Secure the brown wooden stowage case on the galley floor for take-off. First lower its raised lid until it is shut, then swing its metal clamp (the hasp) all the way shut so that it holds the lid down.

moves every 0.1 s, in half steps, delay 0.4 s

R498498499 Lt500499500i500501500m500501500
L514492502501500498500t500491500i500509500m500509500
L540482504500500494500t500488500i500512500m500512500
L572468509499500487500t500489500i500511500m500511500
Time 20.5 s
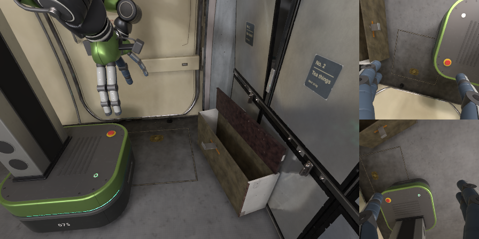C536 R459550355505600504495505400126t500425646i512574647m488574647e376463347 L442569432510599493402509480126t500575645i512426647m488426647e384464455

L602456512498500483500t500489500i500511500m500511500
L622448515499498479500t500489500i500511500m500511500
L632444516499498479500t500489500i500511500m500511500
L634442516500498477500t500489500i500511500m500511500
L635442515500500477500t500489500i500511500m500511500
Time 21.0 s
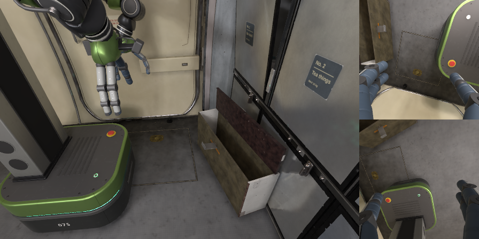C536 R459550355505600504495505400126t500425646i512574647m488574647e376463347 L449566432514599492403513480107t500563646i512438647m488438647e386463455

L635442515498500477500t500489500i500511500m500511500
L634442516498500477500t500489500i500511500m500511500
L634442516500498477500t500489500i500512500m500512500
L634442516500498477500t500497500i500502500m500502500
L635442515500498477500t500491498i500507499m500507499
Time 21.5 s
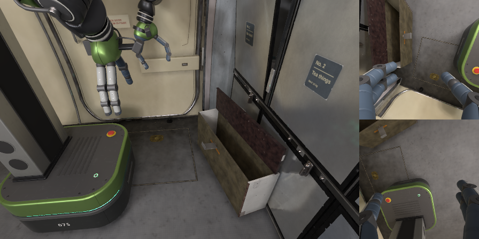C536 R459550355505600504495505400126t500425646i512574647m488574647e376463347 L476555435529595492406526480074t500546646i512455647m488455647e397462453

L635440515498500477500t500496500i500504500m500504500
L634440516498500477500t500491498i500507499m500507499
L636440517500498477500t500481495i500515497m500515497
L634442516499498479500t500496499i500504499m500504499
L635442515499498479500t500505502i500498501m500498501
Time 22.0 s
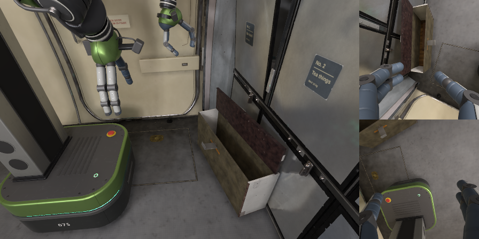C536 R459550355505600504495505400126t500425646i512574647m488574647e376463347 L503544438543590491411540478051t500534645i512466647m488466647e412459453

L623446513499500479500
L606452513499500481500
L574466509499500487500
L542478505
L516490502
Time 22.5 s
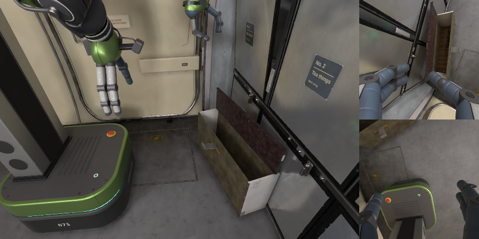C536 R459550355505600504495505400126t500425646i512574647m488574647e376463347 L531533441556582490418553477037t500527645i512473646m488473646e431450453

hold
hold
hold
hold
hold
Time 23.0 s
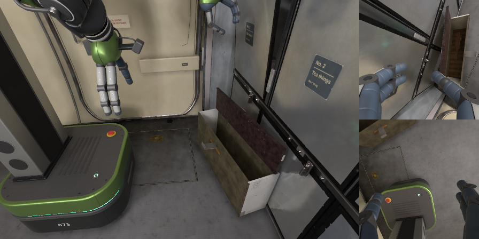C536 R459550355505600504495505400126t500425646i512574647m488574647e376463347 L544527442562578490422558477044t500531646i512470647m488470647e443441454

L496496499
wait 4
R500502500
R500506500 Le496508501
R499512502 L498496501
R498518501e500520500 Le489528501
R498524501e500528500 Le487536501
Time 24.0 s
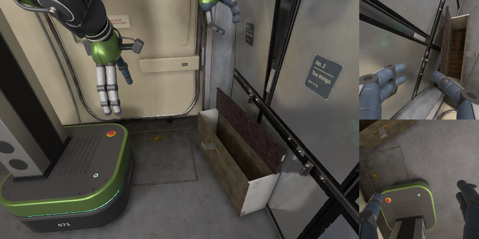C536 R459550355505600504495505400126t500425646i512574647m488574647e376463347 L544527442562578490422558477044t500531646i512470647m488470647e442442454

R498532499e500536500 Le485548500
R498538499e500542500 Le485552500
R498544499e502546501 Le485556500
R498548499e502550501 Le487560501
R498552499e502554501 Le490562499
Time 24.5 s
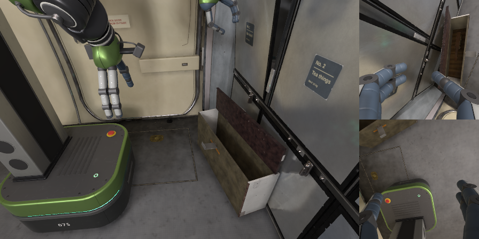C536 R459553355505600504495505400126t500425646i512574647m488574647e376465347 L544527442562578490422558477044t500531646i512470647m488470647e441445454

R500554500e502556501 Le490562499
R500556500e502556499 Le492562500
R500556500e502556499 Le494560500
R498556499e502556501 Le496558499
R498554499e500556500 Le498558499
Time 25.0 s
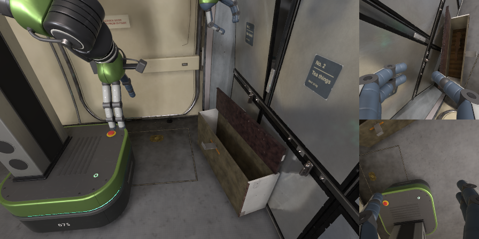C536 R459562355505600504495505400126t500425646i512574647m488574647e376474347 L544527442562578490422558477044t500531646i512470647m488470647e438457454

R498552499e500556500 Le500556500
R499548502e500552500 Le502552501
R499544502e502546501 Le502544501
R499540502e502540501 Le502538501
R498534499e502534501 L500500500e502532501
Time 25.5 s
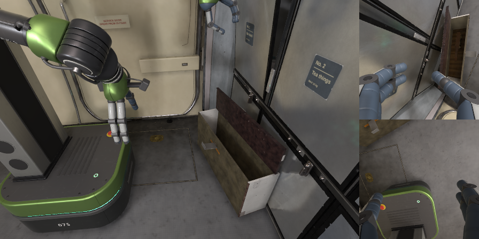C536 R459572355505600504495505400126t500425646i512574647m488574647e376486347 L544527442562578490422558477044t500531646i512470647m488470647e437469454

R498526499e502528501 Le502524501
R498518499e502520501
L498500499
R500506500
hold
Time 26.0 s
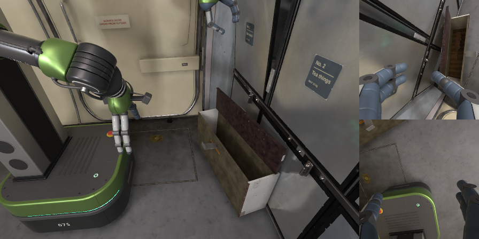C536 R459582355505600504495505400126t500425646i512574647m488574647e376495347 L544527442562578490422558477044t500531646i512470647m488470647e437479454

hold
hold
hold
R498502499
R498508499e500510500 L498506499e500510500
